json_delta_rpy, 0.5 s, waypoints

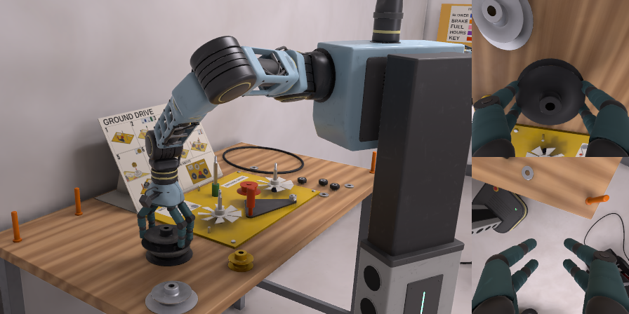R 364 -389 166, 0 0 -100, 76 -66 0, 39, tips 19 -28 131, 19 28 131, -19 28 131, -19 -28 131. L 153 503 80, 0 0 -100, 75 66 0, 85, tips 20 50 131, 19 -51 132, -19 -51 132, -19 51 132. Base. Camera -875 803 608, 87 -40 -30, -41 -91 2

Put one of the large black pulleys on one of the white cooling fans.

{"right": {"position": {"x": 0.2, "y": -2.4, "z": -1.3}, "rotation": {"roll": 0.1, "pitch": 0.0, "yaw": 0.0}, "index": {"index_x": 0.0, "index_y": 0.1, "index_z": 0.0}, "middle": {"middle_x": 0.0, "middle_y": 0.1, "middle_z": -0.1}, "ring": {"ring_x": 0.0, "ring_y": -0.8, "ring_z": -0.3}}, "left": {"position": {"x": 0.0, "y": -2.4, "z": 2.3}, "rotation": {"roll": 0.1, "pitch": 0.0, "yaw": 0.0}, "grip": 0.62, "thumb": {"thumb_x": -1.1, "thumb_y": -41.2, "thumb_z": -6.6}, "index": {"index_x": 2.0, "index_y": 63.0, "index_z": -18.0}, "middle": {"middle_x": 2.0, "middle_y": 64.0, "middle_z": -18.0}, "ring": {"ring_x": 2.0, "ring_y": -63.0, "ring_z": -17.0}}, "base": {"forward": -1.1, "left": -132.7, "turn_left": 0.3}}
